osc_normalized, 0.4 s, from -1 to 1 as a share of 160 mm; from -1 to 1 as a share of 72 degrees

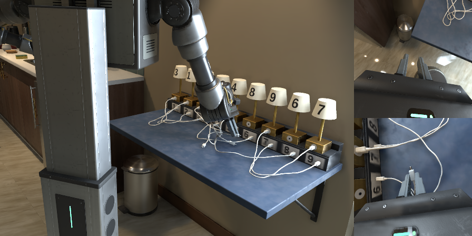R 457 -426 76, -21 -46 -87, -91 42 0, 12. L 411 332 200, 53 -22 -82, -39 -92 0, 25. Base. Camera -891 -546 604, 91 26 -33, 29 -96 3

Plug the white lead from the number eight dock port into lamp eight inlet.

[0.019, 0.000, 0.009, 0.007, 0.000, 0.073, 0.88, 0.000, 0.000, 0.000, 0.000, 0.000, 0.000, 0.55, 0.000, 0.000, 0.000]
